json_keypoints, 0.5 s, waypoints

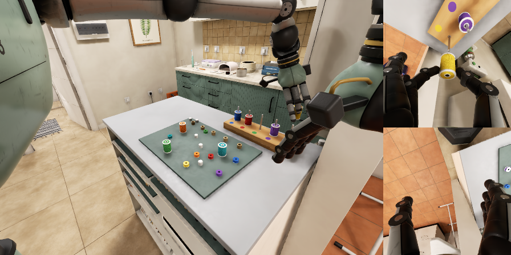R 446 -191 244, 0 0 -100, 0 100 0, 126, tips 0 -75 145, 23 74 147, 0 74 147, -23 74 147. L 770 85 175, 23 -27 -94, 71 71 -3, 26, tips 0 24 144, 23 -77 145, 0 -20 146, -23 -80 145. Base. Camera 211 -253 422, 36 79 -49, 90 -44 -5
{"right": {"points": [446.3, -190.9, 364.4, 446.1, -263.9, 244.4, 446.1, -117.8, 244.4], "thumb": [0.0, -75.3, 145.1], "index": [23.0, 73.6, 146.7], "middle": [0.0, 73.6, 146.7], "ring": [-23.0, 73.6, 146.7]}, "left": {"points": [741.9, 117.2, 287.5, 786.1, 101.5, 174.6, 753.2, 68.8, 175.8], "thumb": [0.0, 23.7, 144.4], "index": [23.0, -77.4, 145.2], "middle": [0.0, -20.5, 146.0], "ring": [-23.0, -79.6, 144.6]}, "base": [0.0, 0.0, 0.000]}

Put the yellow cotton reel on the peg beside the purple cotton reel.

{"right": {"points": [446.4, -191.2, 364.3, 446.1, -264.2, 244.3, 446.2, -118.1, 244.4]}, "left": {"points": [742.8, 114.2, 237.9, 782.6, 94.5, 125.3, 760.0, 72.0, 125.8], "thumb": [0.0, 14.2, 141.6], "middle": [0.0, -7.2, 141.3], "ring": [-23.0, -79.3, 144.8]}, "base": [0.1, -0.1, 0.000]}
